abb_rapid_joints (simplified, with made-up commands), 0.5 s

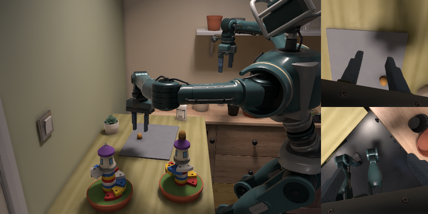R joints 123 54 -98 119 -64 97 -115, 361 -208 298, 0 0 -100, 0 -100 0, 110. L joints 94 50 -100 89 -90 88 145, 501 306 126, -4 10 -99, 96 27 -1, 40. Torso joints 325. Base. Camera -192 1098 649, 55 -74 -38, -81 -59 -1
T_ROB_R: MoveAbsJ [122.6,54.1,-97.8,118.5,-64.4,97.4,-115.2], v10, fine, tool0;
T_ROB_R: g_MoveTo 110.0;
T_ROB_L: MoveAbsJ [94.1,50.4,-99.9,89.2,-90.4,88.5,144.6], v10, fine, tool0;
T_ROB_L: g_MoveTo 40.0;
Set_torso [324.7];
Set_base [0.0,0.0,0.0];

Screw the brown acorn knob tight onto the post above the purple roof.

T_ROB_L: MoveAbsJ [86.6,32.9,-97.7,68.2,-89.5,80.5,156.4], v300, fine, tool0;
